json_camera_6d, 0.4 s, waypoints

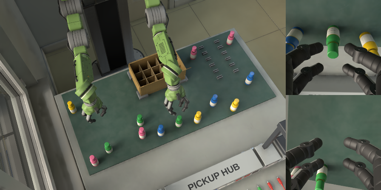R -232 98 1649, 4 47 88, 78 -56 26, 31, tips 19 -23 146, 18 23 147, -18 23 146, -18 -24 147. L 171 69 1655, 17 71 68, 92 -36 15, 30, tips 18 23 146, 18 -23 146, -18 -23 147, -18 23 146. Base. Camera 1647, -4 -47 -88
{"right": {"position": [-0.232, 0.098, 1.649], "rotation": [-0.619, -0.681, 0.392, 0.784, -0.564, 0.260], "gripper": 0.031, "thumb": [0.019, -0.023, 0.146], "index": [0.018, 0.023, 0.147], "middle": [-0.018, 0.023, 0.146], "ring": [-0.018, -0.024, 0.147]}, "left": {"position": [0.171, 0.069, 1.655], "rotation": [-0.351, -0.598, 0.720, 0.920, -0.363, 0.146], "gripper": 0.030, "thumb": [0.018, 0.023, 0.146], "index": [0.018, -0.023, 0.146], "middle": [-0.018, -0.023, 0.147], "ring": [-0.018, 0.023, 0.146]}, "base": [0.000, 0.000, 0.000]}

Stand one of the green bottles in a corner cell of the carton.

{"right": {"position": [-0.232, 0.098, 1.649], "rotation": [-0.619, -0.680, 0.392, 0.784, -0.563, 0.260], "gripper": 0.031, "thumb": [0.019, -0.023, 0.146], "index": [0.018, 0.023, 0.146], "middle": [-0.018, 0.023, 0.146], "ring": [-0.018, -0.024, 0.146]}, "left": {"position": [0.172, 0.077, 1.664], "rotation": [-0.351, -0.598, 0.720, 0.920, -0.363, 0.147], "gripper": 0.030, "thumb": [0.018, 0.023, 0.146], "index": [0.018, -0.022, 0.146], "middle": [-0.018, -0.024, 0.146], "ring": [-0.018, 0.023, 0.146]}, "base": [0.000, 0.000, 0.000]}
